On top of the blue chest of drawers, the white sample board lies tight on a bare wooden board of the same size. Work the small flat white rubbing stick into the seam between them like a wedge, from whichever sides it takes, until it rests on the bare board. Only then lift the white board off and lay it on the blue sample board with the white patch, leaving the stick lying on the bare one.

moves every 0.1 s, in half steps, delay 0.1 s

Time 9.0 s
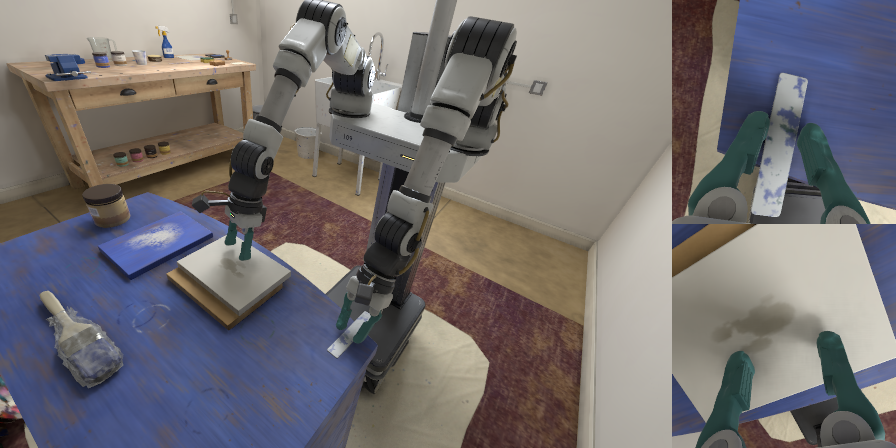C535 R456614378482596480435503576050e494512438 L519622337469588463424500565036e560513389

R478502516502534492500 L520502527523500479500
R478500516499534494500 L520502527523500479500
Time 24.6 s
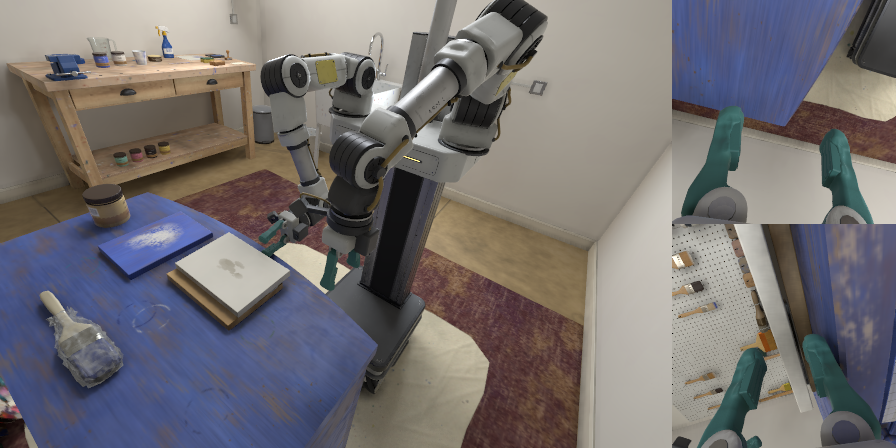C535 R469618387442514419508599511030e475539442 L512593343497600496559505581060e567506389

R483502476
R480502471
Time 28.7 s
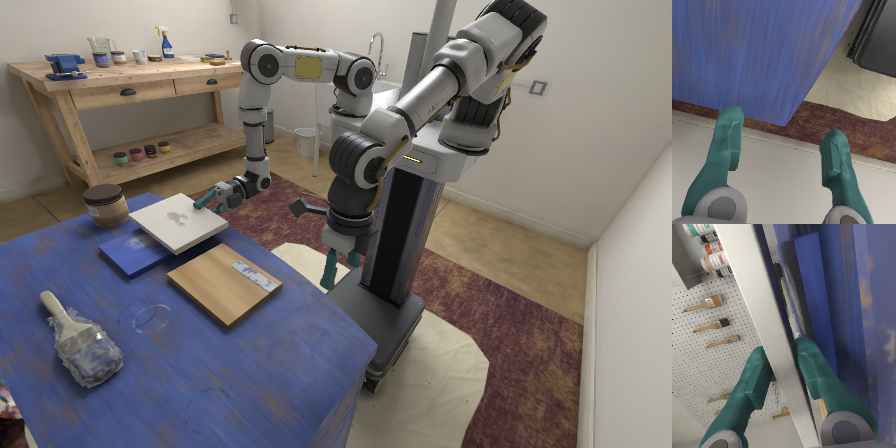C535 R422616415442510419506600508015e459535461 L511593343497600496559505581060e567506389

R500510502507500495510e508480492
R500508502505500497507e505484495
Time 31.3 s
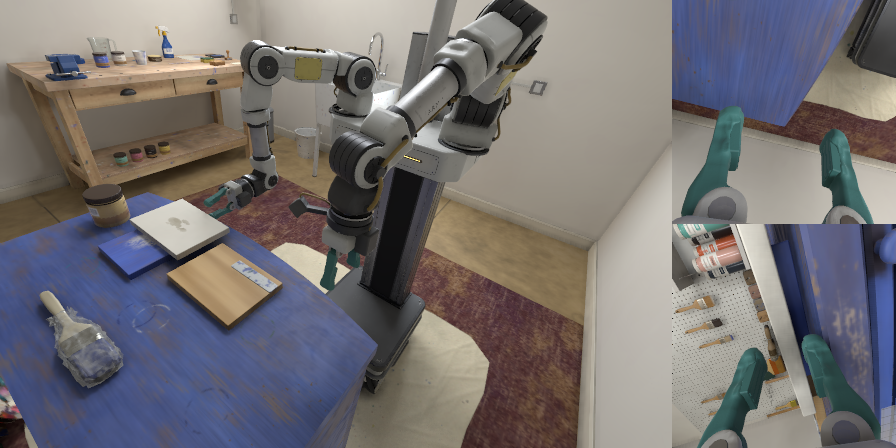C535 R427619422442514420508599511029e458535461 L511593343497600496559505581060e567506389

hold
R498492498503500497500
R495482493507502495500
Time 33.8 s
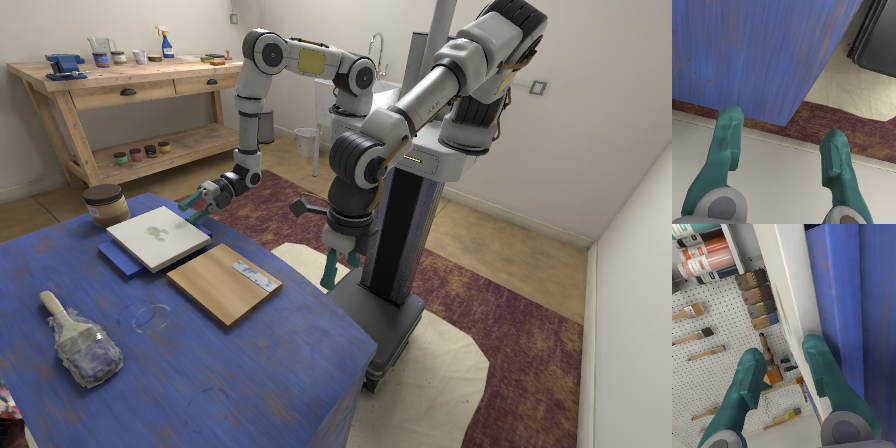C535 R417614408442521421512598517029e461529459 L511593343497600496559505581060e567506389

hold
R508496510
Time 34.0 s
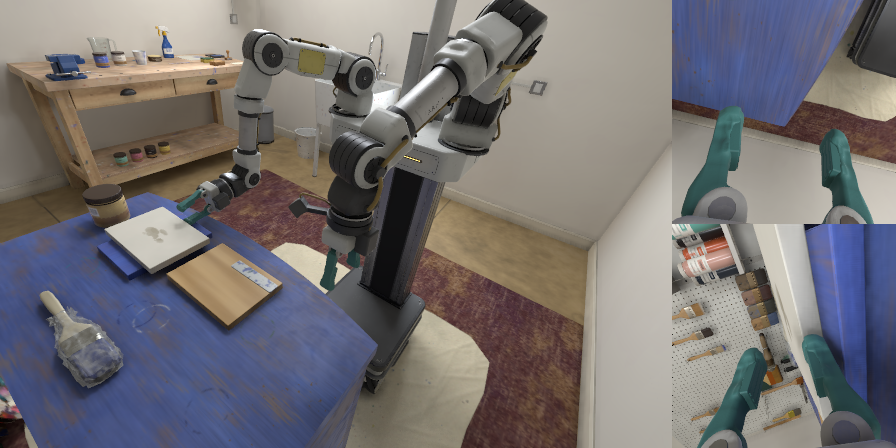C535 R417614407442521421512598517029e461529459 L511593343497600496559505581060e567506389

R516488522
R524474532
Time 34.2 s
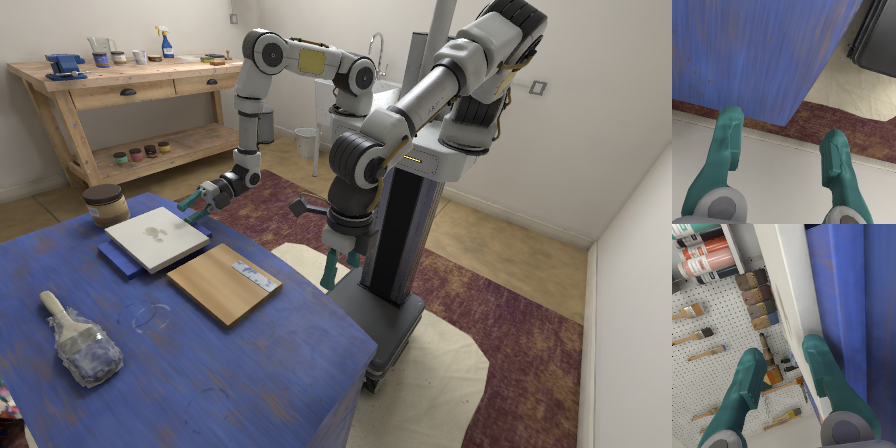C535 R417614408442521421512598517029e461528459 L511593343498600496559505581060e567506389

R530460540500500498531
R531448542e519426515
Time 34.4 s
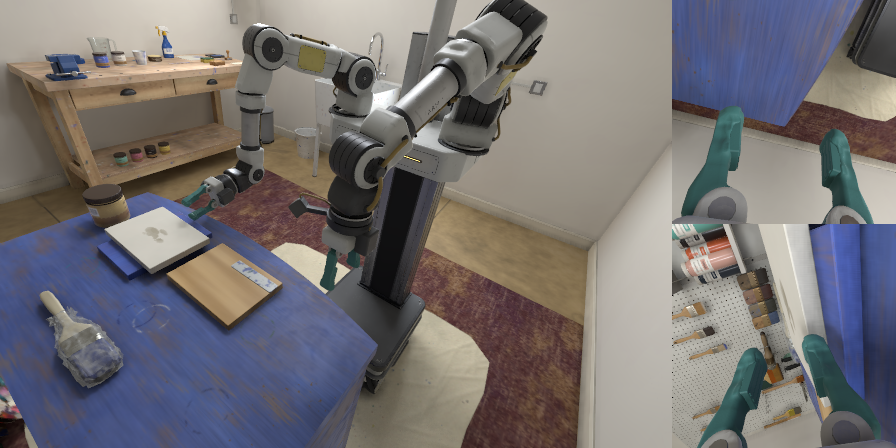C535 R419611411442521421512598517029e461525460 L511593343498600496559505581060e567506389

R531442542
R527448535
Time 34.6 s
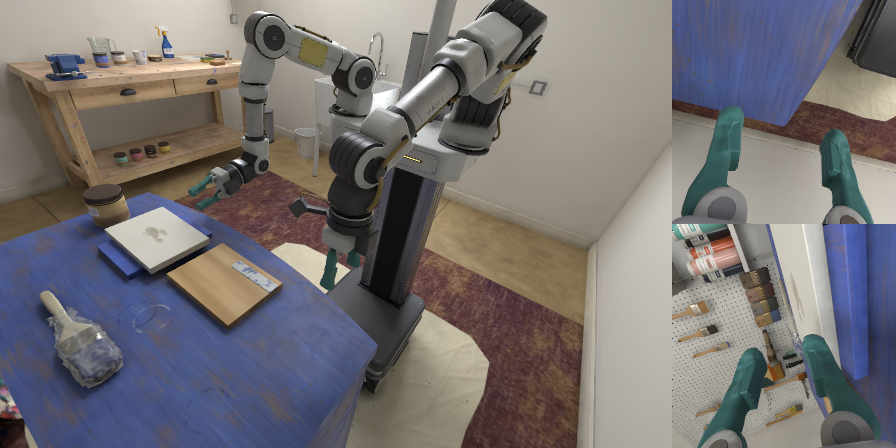C535 R423606416442522421513598517029e463519462 L511593343498600496559505581060e567506389

R520458527
R511476515
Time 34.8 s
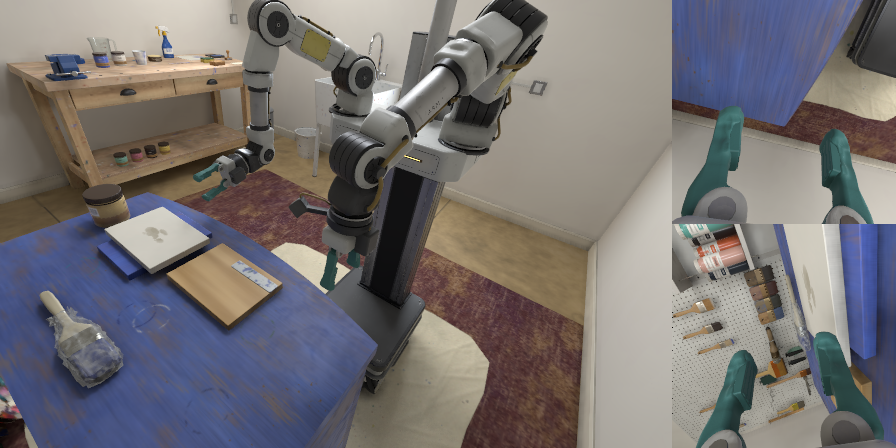C535 R426600419442522421513598517058e465512463 L512593343498600496559505581060e567506389

hold
hold
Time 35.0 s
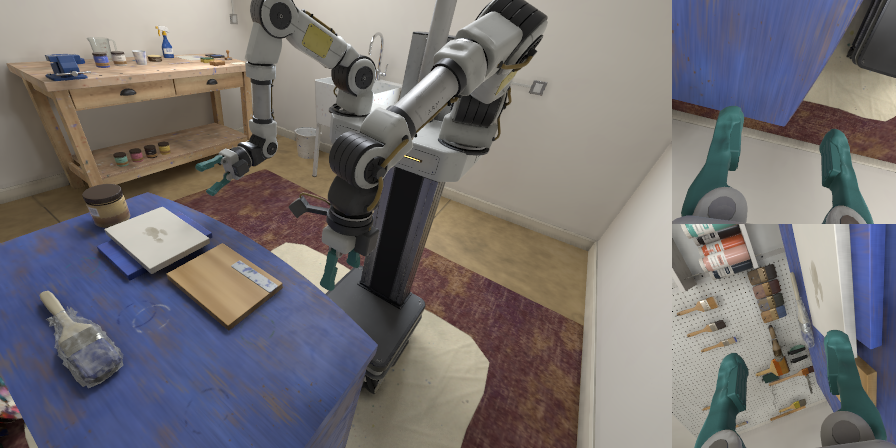C535 R427597421442522421513598517060e466509464 L511593343498600496559505581060e567506389

hold
hold
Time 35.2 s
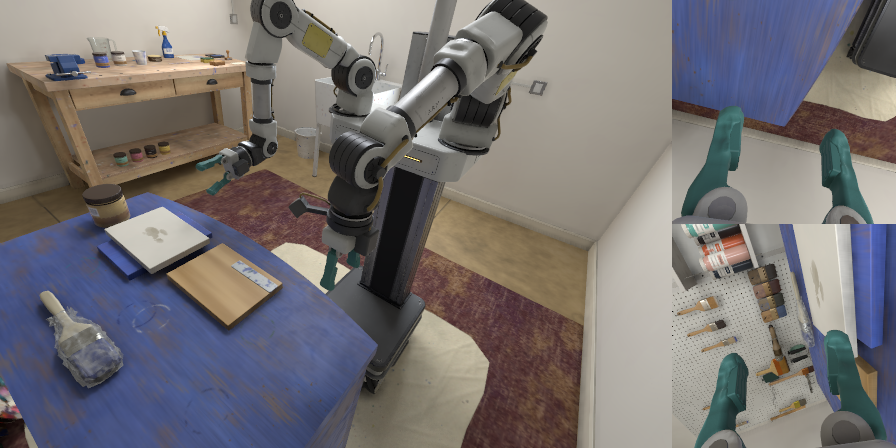C535 R427597421442522421513598517060e466509464 L511593343498600496559505581060e567506389

hold
R502502502
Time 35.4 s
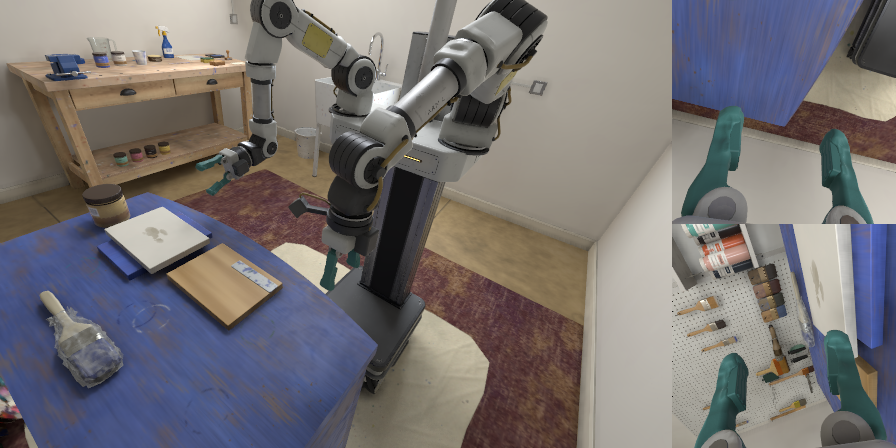C535 R427597421442522421513598517060e466509464 L511593343497600496559505581060e567506389

hold
hold
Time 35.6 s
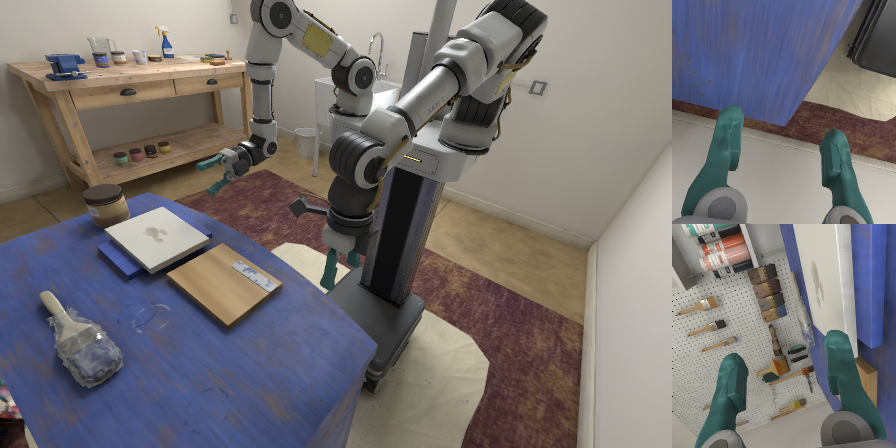C535 R427597421442521421513598517060e466509464 L511593343497600496559505581060e567506389

hold
hold
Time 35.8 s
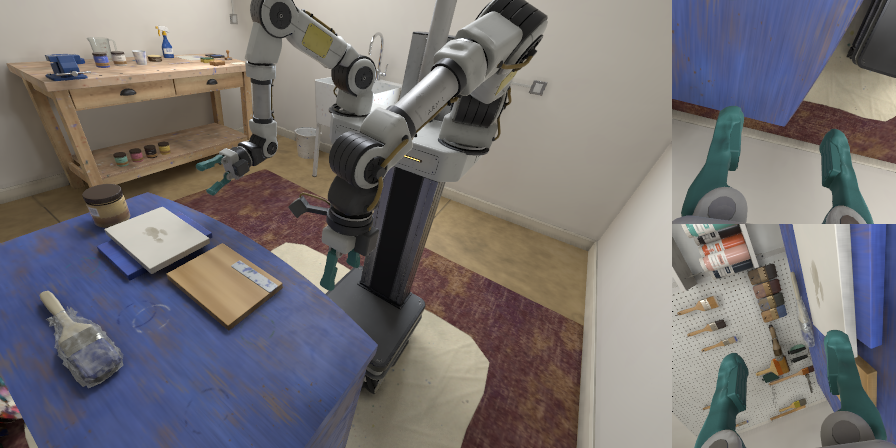C535 R427597421442521421513598517060e466509464 L511593343497600496559505581060e567506389

done
